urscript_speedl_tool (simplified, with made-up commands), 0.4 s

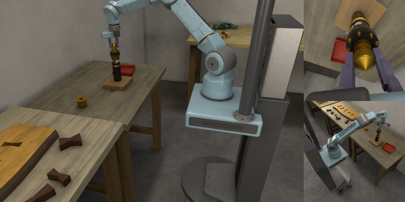R -219 387 1346, 0 100 0, -90 0 -43, 28. Base. Camera 1419, -1 49 87, 100 3 0

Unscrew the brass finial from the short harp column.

speedl(in_tool([-0.004, 0.001, 0.005, 0.00, -0.01, -0.24]), a=5)
rq_move(255)
set_base([0.000, 0.000, 0.000])
